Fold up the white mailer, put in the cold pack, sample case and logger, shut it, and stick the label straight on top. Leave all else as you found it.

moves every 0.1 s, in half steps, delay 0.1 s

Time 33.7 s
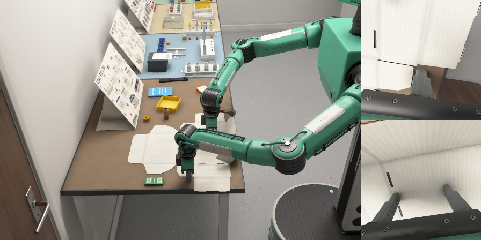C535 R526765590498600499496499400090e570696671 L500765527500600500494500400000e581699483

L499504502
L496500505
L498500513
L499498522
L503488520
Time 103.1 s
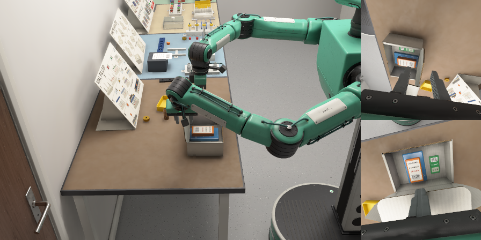C535 R519709592499600500494500400000e568661671 L498710549505591542400502507040e576681484

R525460540494472505500
R513472547491464506500
R509472546490462507500
R507474548491464509500
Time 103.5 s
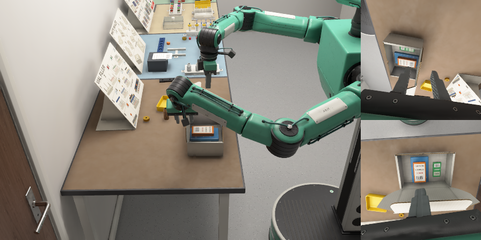C535 R524701599496600495512496401000e570659681 L498710550505591542400502507040e576681484

R506478549492464507540
R502484551492462507500
R496490554492464507500e520508554
R491496553492464507500
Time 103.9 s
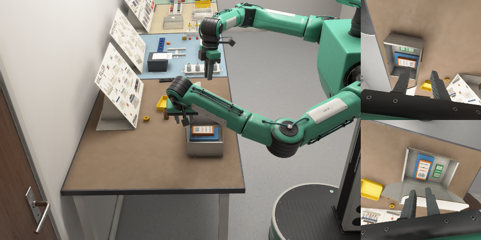C535 R524696610492599486543491410039e575661697 L498710549504591542400502507040e576681484

R488500553491464506500
R485504551490462507500
R486504549491464509500
R486506549491464509500
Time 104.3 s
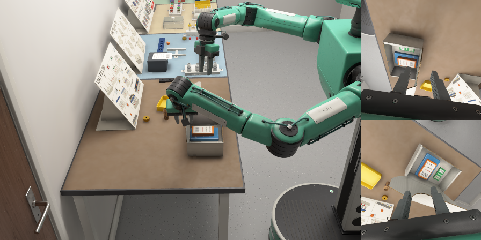C535 R521697622492597477566488426040e579666707 L498710550504591542400502507040e576681484

R485506551491464509500
R482508549492464507500
R478512543491462509500
R472520532491462509500e502522507
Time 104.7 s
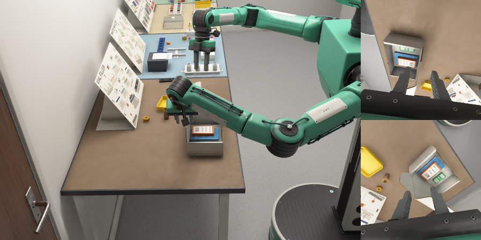C535 R516699632494595469584489448040e582671714 L498710550504591542400502507040e576681484

R466526522491464509500e494522495
R463532510491464509500e487522481
R463536500493464510500
R464532496493464510500
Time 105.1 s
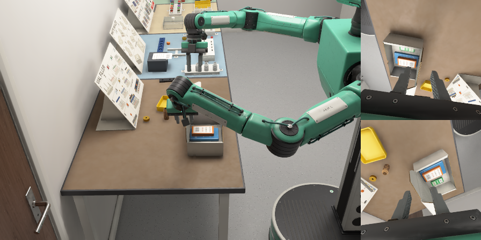C535 R508705636498592461596491474040e581676711 L498710550504591542400502507040e576681484

R466532495492466507500
R481518496496480505500
hold
R503496502499498502500
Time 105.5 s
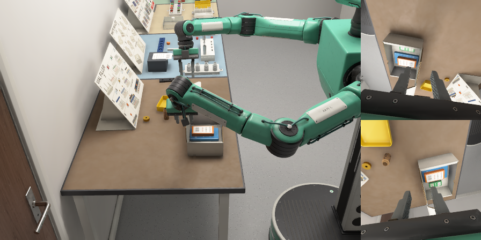C535 R502711635502591458600495493040e578679707 L498710550505591542400502507040e576681484

hold
hold
hold
hold
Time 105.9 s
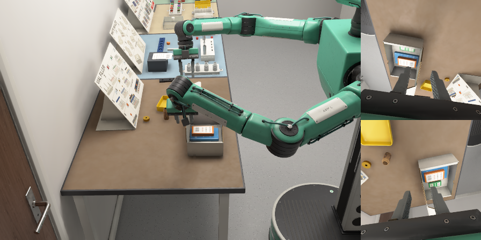C535 R502711635502590457600495494040e578679707 L498710550504591542400502507040e576681484

R502498497
R504496495
hold
hold
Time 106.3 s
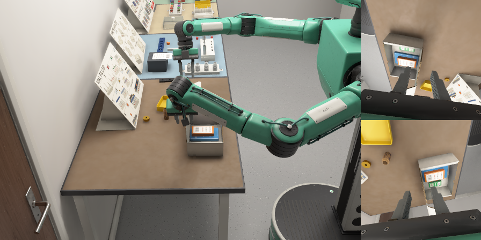C535 R502711635502590457600495494040e578679707 L498710550504591542400502507040e576681484

hold
R510522490501500508500 L507520508501500506500
R515544479501500516500 L511544515500500510500
R512554474 L509554521e503524500
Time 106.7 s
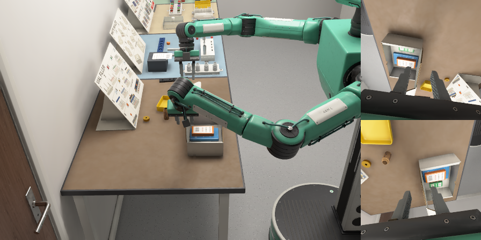C535 R503714633498591458600499494040e579680708 L499713551502591542400499507040e577682483

R503548475 L504546522
R501530486 L501530516
hold
L504498501
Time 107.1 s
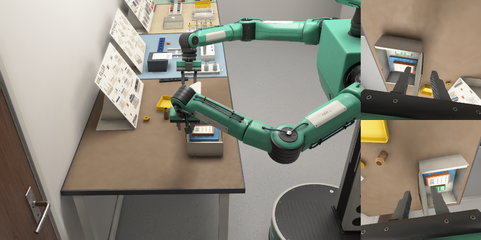C535 R504723629496590457600502494040e579685708 L499722554501591542400498507040e578687483

R504496501500500503460 L506496499500498500460
hold
hold
hold
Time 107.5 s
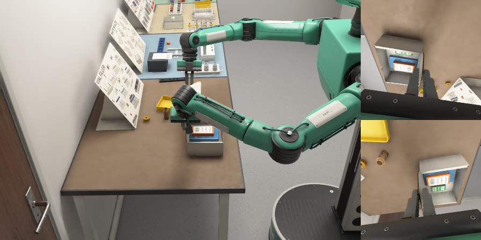C535 R504722629495590458600503494002e580685708 L499722554500591542400498506002e578687482

R503500500500504500500 L503498502500498500500
R508500499500516500500 L509498501500484500500
R514500498500530500500e510498517 L514498501500470500500
R517500497500538500500e512494521 L516498502500464500500
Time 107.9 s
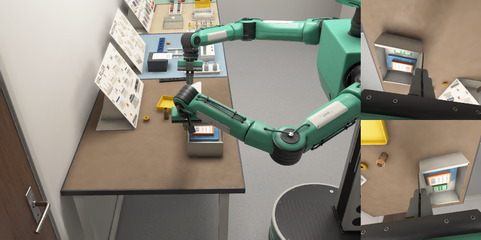C535 R505722629490590458598502482002e581685710 L501722554495590542400497495002e580687479

R518500496500538500500 L518498503500462500500
R516500495500538500500 L516498505500462500500
R515500493500538500500 L516498505500462500500
R515500493500538500500 L515498506501462498500
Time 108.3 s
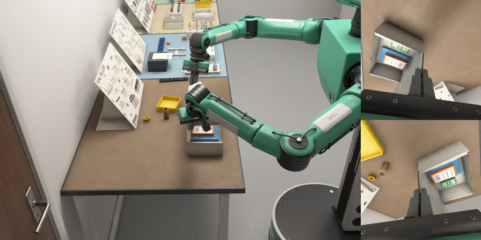C535 R508722628479590461591502458002e583684714 L504722555484590540405497470002e583688475

R516500492500538500500 L515498506501462498500
R514500491500538500500 L514498508501462498500e506494492
R513500489500538500500 L514498508501460498500e504492495
R513500489498538499500 L513498509501462498500e500496500
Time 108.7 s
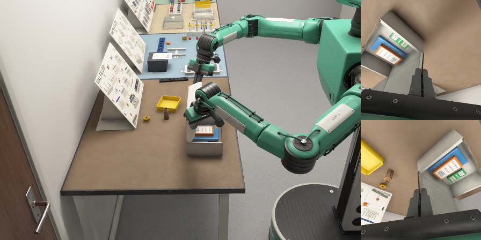C535 R511722626468589469572502431002e584683716 L507722557472590534419498441002e586687471

R513500489498538499500 L513498509501462498500
R511500488500536500500 L513496512501462498500
R511500488501536498500 L512496511500462497500
R509500487500538500500 L511496513501462498500
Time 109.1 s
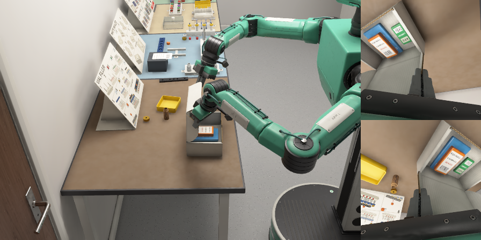C535 R513722623460589479549501413002e582683713 L509722559464590525440498420002e585686472

R509502487500538500500 L511498513501462498500
R508500486500538500500e481494469 L509498514501462498500
R506500485498538499500 L509498514501462498500
R506500485500538500500 L508498516501462498500e480492525
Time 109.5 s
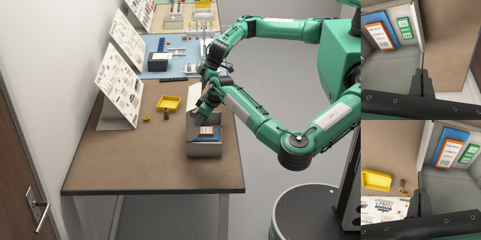C535 R514722620456589491521500402002e579682707 L511722561458589514465499406002e583687475

R505500486500536500500 L507496518501462498500e478496531
R503500485500536500500 L505496516501462498500e477502535
R502500487500534500500 L505498516501466498500e479500532
R501500491500522500500 L505498511503480500500
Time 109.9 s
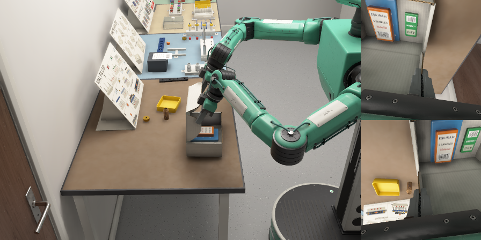C535 R514722617455589501497500400002e576681702 L511722564456590503490499400002e579686480

R502500497
L503496502500500500500
hold
hold
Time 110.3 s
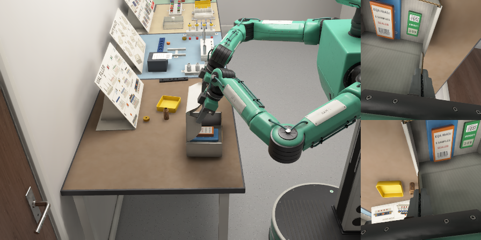C535 R514722617455589504490500400002e575681699 L511722565455589501496499400002e578686482

R514508501502498514500 L514504501502500514500
R526516499503498530500 L526512499502500528500
R533520499504500535500 L534516498502502534500
R530522500504500532500 L531516498502500534500
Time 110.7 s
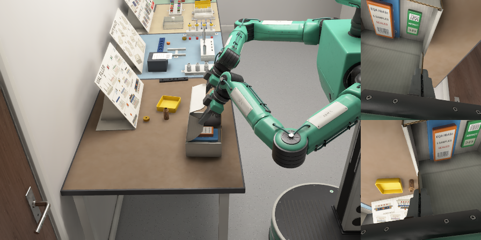C535 R518725616440580505491499400002e576684702 L516725565440580502496500400002e582689477

R527524500505500534500 L526520499502500534500
R524528500504500535500e506526505 L524522500502500534500
R524528500504500532500e504524501 L526522499502500534500
R523530502504500532500e504528498 L523524499501500533500
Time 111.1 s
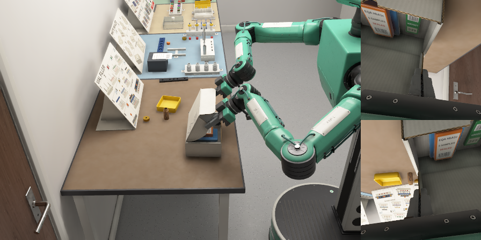C535 R524729616421561506491498400002e578689704 L521730564421562504496501400002e587697473

R522532501505500534500 L522526501502500534500
R519534501504500532513 L520526500502500534500
R517534500504502532500 L517528500501500533500e519538494
R514530501505502531500 L514526501502500531500
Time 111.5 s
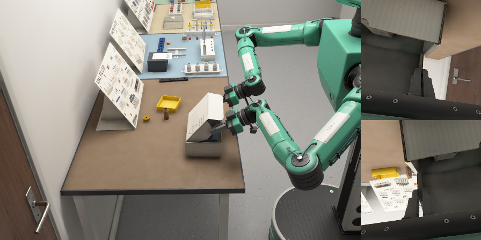C535 R527735616409542507492498400015e579695703 L524735564410543504496502400002e591704471

R514516501503500520500 L510518500502500521500
R517502500502498507500 L506504502500500507500
R539488501502498501500e499494504
R566480498503494500500e501494506
